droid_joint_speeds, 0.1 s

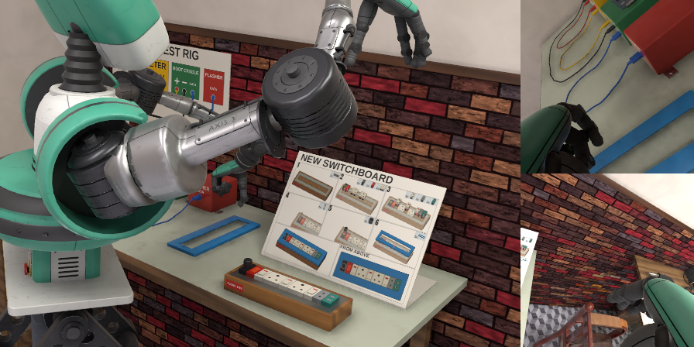R joints 122 37 -70 86 -97 105 -133, 475 -147 607, 0 0 -100, 100 0 0, 96, tips 15 -12 123, 21 106 124, 4 106 125, -13 107 122, -28 104 102. L joints 90 56 -113 69 73 -94 138, 465 506 117, -1 -1 -100, 52 -86 1, 37, tips 16 -8 119, 16 -77 108, 6 -44 75, -10 -40 66, -22 -39 59. Torso joints 356. Base. Camera -129 -1068 744, 38 87 -31, 92 -38 6

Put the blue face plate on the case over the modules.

[0.00, 0.00, 0.00, 0.01, 0.00, 0.00, 0.00, 0.00, 0.000, 0.000, 0.000, 0.000, 0.000, 0.000, 0.000, 0.000, 0.000, 0.000, 0.000, 0.000, 0.000, 0.000, 0.000, -0.40, -0.24, 0.04, -0.39, 0.01, 0.31, 0.02, 0.70, 0.002, -0.010, 0.014, 0.005, 0.022, 0.000, 0.000, 0.000, 0.000, 0.000, 0.000, 0.000, 0.000, 0.000, 0.000, 0.002, 0.000, 0.000, 0.00]
